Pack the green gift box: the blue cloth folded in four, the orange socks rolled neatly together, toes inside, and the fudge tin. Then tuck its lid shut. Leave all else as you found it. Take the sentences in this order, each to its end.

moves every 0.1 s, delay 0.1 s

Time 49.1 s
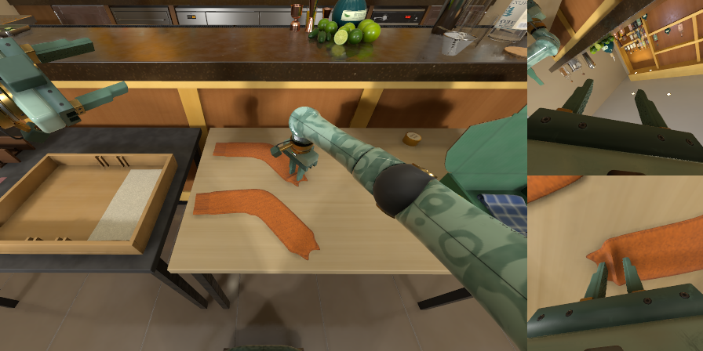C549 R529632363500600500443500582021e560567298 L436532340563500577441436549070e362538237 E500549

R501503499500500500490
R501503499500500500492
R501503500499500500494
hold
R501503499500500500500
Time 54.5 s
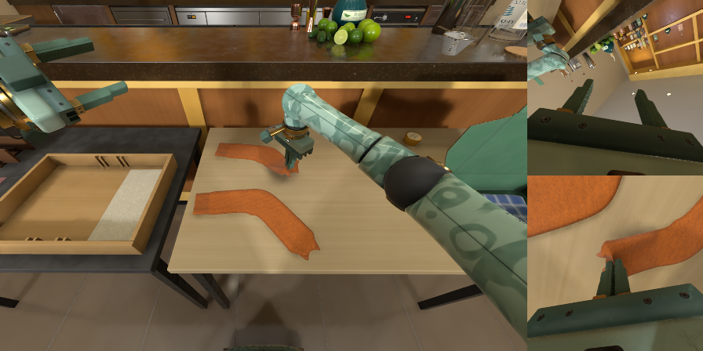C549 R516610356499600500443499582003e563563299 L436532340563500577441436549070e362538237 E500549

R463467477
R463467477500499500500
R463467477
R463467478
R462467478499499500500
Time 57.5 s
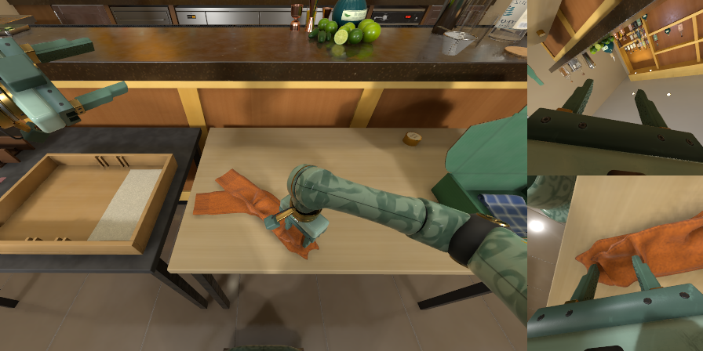C549 R523631308500600500438500579056e591582282 L436532340563500577441436549070e362538237 E500549

hold
hold
R501501499501500501500
R501503499502500502500
R501505499
R501505498502500501500
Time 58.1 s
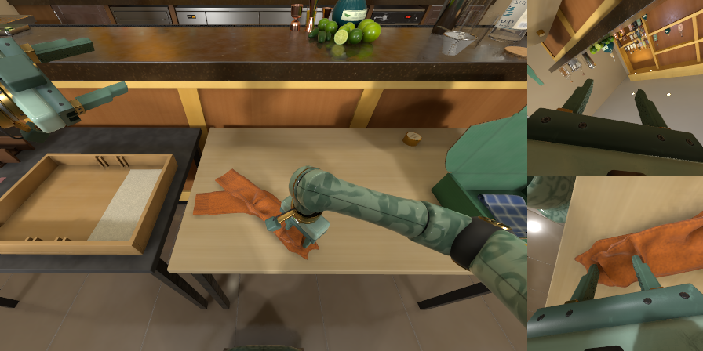C549 R524632308498600502438497579056e592583281 L436532340563500577441436549070e362538237 E500549

hold
hold
hold
hold
R501504499500500500460
R501504499500500500460
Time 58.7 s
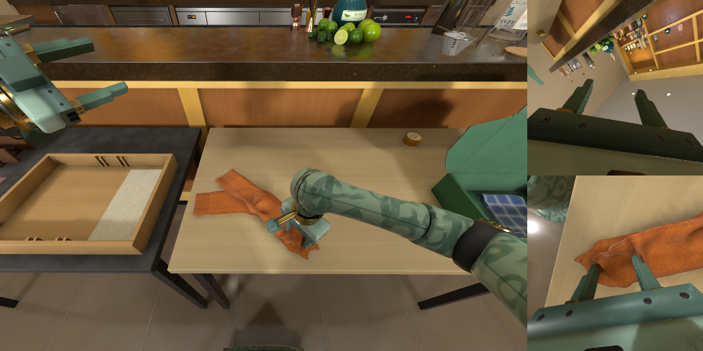C549 R524632308498600503438496579056e592583280 L436532340563500577441436549070e362538237 E500549

R501504499500500500460
R500504499500500500490
R501504498499500500493
R501504498499500500494
hold
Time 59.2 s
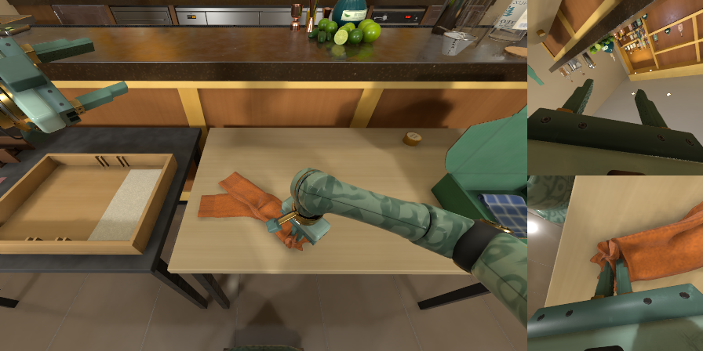C549 R524632308497600503438496579006e593583280 L436532340563500577441436549070e362538237 E500549

hold
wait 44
R501483499499502499500 L511502497497503497500
R500462499499505499500 L521505495495506493500
R499449501499506500500 L524505494494507492500
R497448502499505500500e499464522 L524505493493506492500
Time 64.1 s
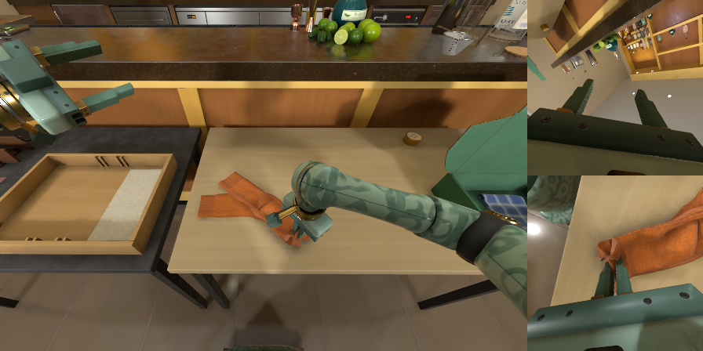C549 R524621308498600503442496581006e594574286 L441533338567500574440442555070e362540240 E500549

R495448504499505499500e495461521 L524505492493506492500
R493449505499506499500e492457521 L525505491493507492500
R491449507499506499500e490455519 L524505491493507493500
R490450508499506499500e488456517 L524505490493507493500
R488450510499506500500 L524504490492507494500
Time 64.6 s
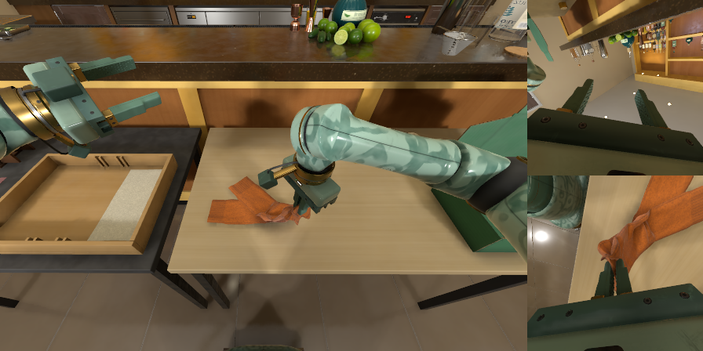C549 R520591311499600502452498588006e590552296 L455537334577499564441461570070e364543246 E500549

R486451511499505500500 L524504489492507494500
R485451512500505500500 L524504488492507494500
R484452512500506500500 L524504488492507494500e503499512
R484454512499506500500 L523504488492506494500e503495512
R484452513499506500500 L523504487491506495500e504495512
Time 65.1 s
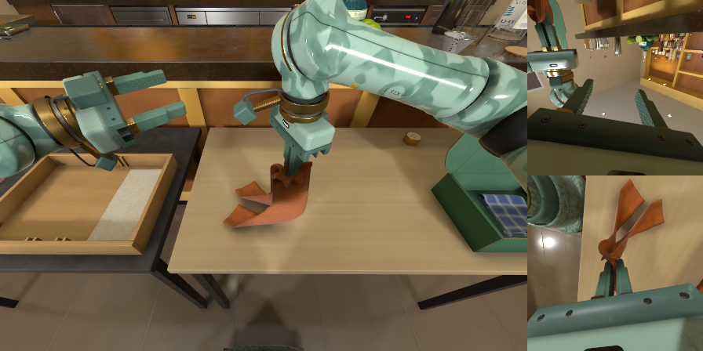C549 R512568317499600501460499592006e580529300 L466539328583499555446477581070e366543252 E500549

R484452512500505499500 L522505486491507495500e505497511
R483453512500505500500 L522504485491507495500e504498512
R483453513500506500500 L522504485491507496500e505498513
R485456512500505500500 L520504487492506497500
R491471506501503500500 L512503491495504498500
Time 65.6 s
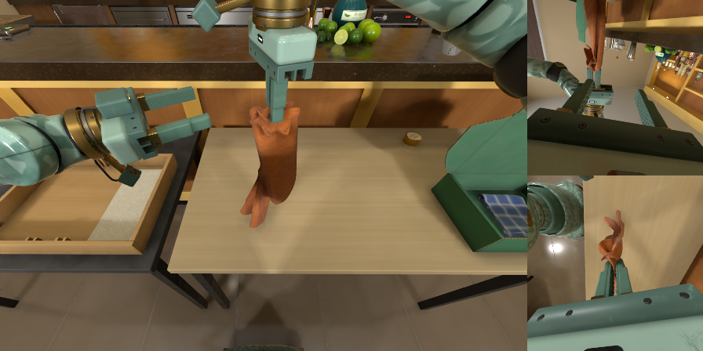C549 R504543324500600500469500595006e566509297 L478541321589500545455495589070e368541258 E500549

hold
L501500499
hold
R500500500
hold
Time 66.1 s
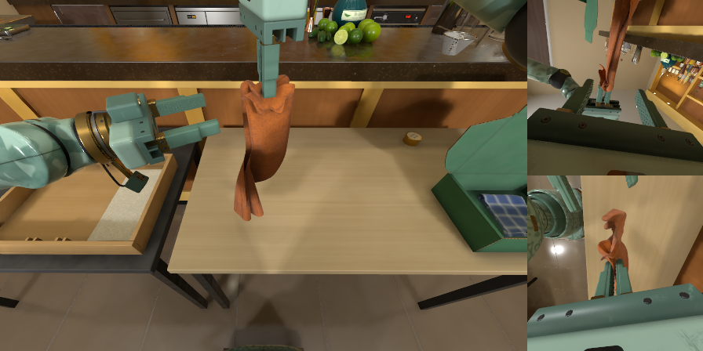C549 R502538325500600500471500596006e565507297 L480542320590500543457499590070e368542259 E500549

hold
hold
hold
L499499499
hold
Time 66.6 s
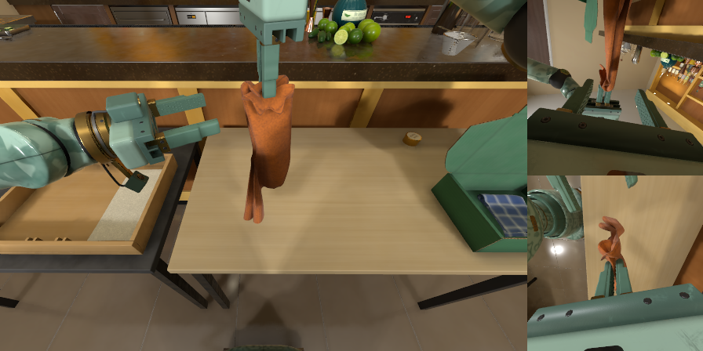C549 R502538325500600500471500596006e565507297 L480542320590500543457499590070e368542259 E500549

L500500499
hold
hold
hold
L515499505500503500500
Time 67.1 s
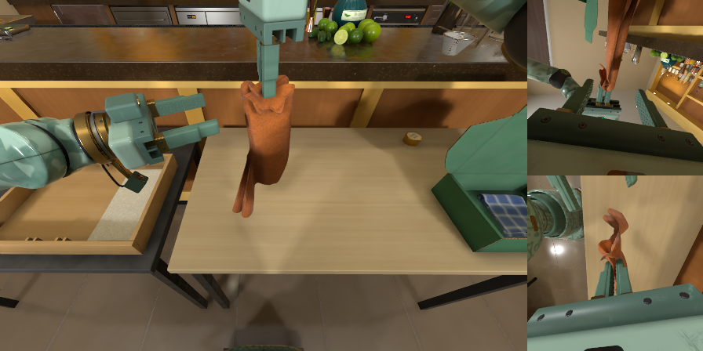C549 R502538325500600500471500596006e565507297 L480542320590500543457499590070e368542259 E500549

L531499511500506499500
L539499513500507499500
L538500511500506500500
L538499507500506501500
L536499505501506501500
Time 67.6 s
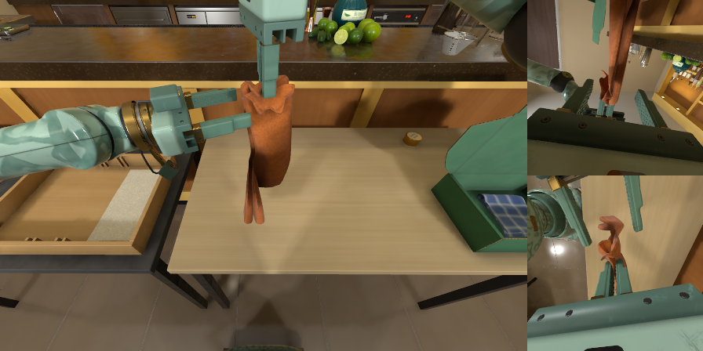C549 R502538325500600500471500596006e565507297 L496542325594500533467499594070e380542278 E500549

L523500503
L507500501500501500500
hold
L499500499500500500460
L500500500500500500460
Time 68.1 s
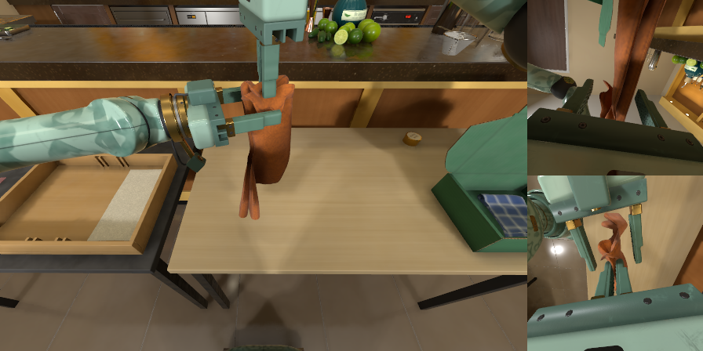C549 R502538325500600500471500596006e565507297 L504542326596500529471498596070e385542282 E500549

L501500500500500500460
L500499499500500500464
R500499499 L500499499
hold
hold
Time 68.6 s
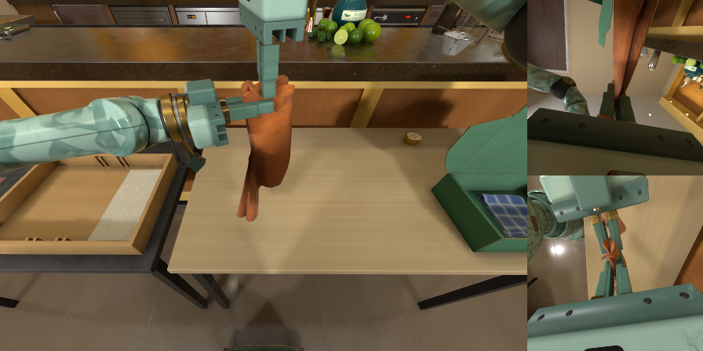C549 R502538325500600500471500596006e565507297 L504542326596500529471498596005e385542282 E500549

hold
hold
hold
hold
hold
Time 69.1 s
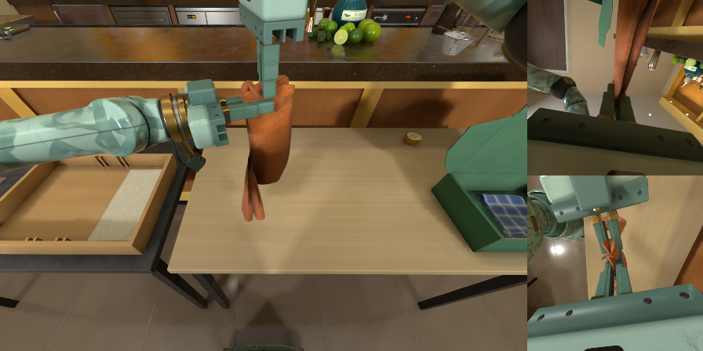C549 R502538325500600500471500596006e565507297 L504542326596500529471498596005e385542282 E500549

hold
hold
hold
hold
hold
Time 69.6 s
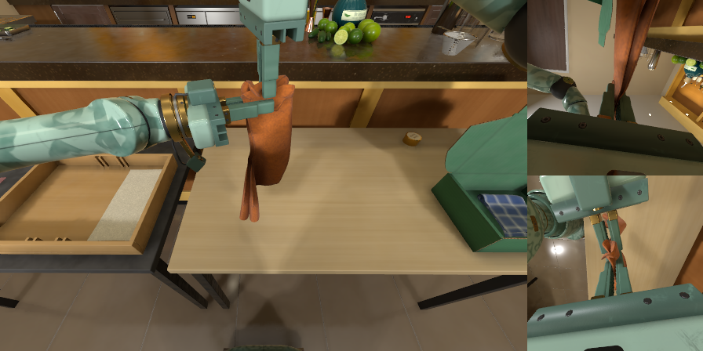C549 R502538325500600500471500596006e565507297 L504542326596500529471498596005e385542282 E500549

hold
hold
hold
hold
hold
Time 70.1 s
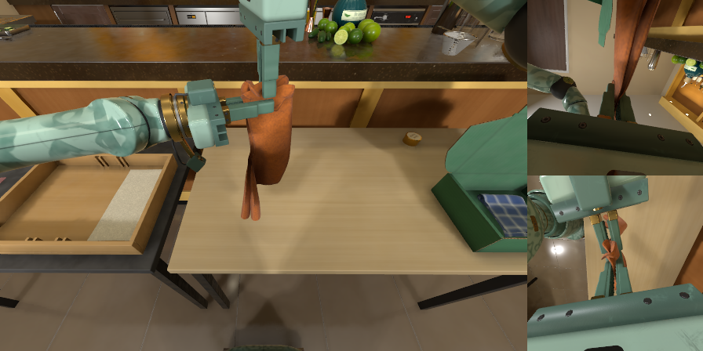C549 R502538325500600500471500596006e565507297 L504542326596500529471498596005e385542282 E500549

hold
hold
hold
hold
hold
